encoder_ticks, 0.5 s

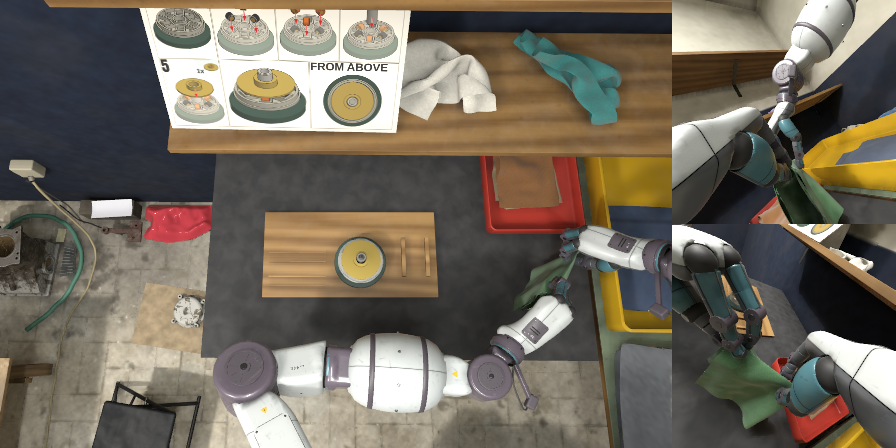R joints 133 43 -121 99 112 -33 -18, 753 -99 176, 0 1 -100, 47 88 0, 0, tips 23 50 151, 30 71 153, 6 71 153. L joints 84 46 -82 131 -19 -52 83, 659 -49 210, 64 -39 -66, -56 35 -75, 0, tips 18 -48 154, 27 -64 155, 6 -64 155. Torso joints 452. Base. Camera 458 383 1209, 25 5 -97, 19 -98 0
3566,2533,666,3177,3327,1672,1838,0,23,50,151,30,71,153,6,71,153,3004,2570,1111,3535,1831,1460,2994,0,18,-48,154,27,-64,155,6,-64,155,452,0,0,2048

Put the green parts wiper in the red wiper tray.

3611,2526,620,3207,3059,1711,2266,0,23,57,148,29,65,151,6,69,153,3093,2616,1098,3407,1925,1797,3017,0,24,-75,145,28,-46,149,7,-57,151,452,0,0,2048
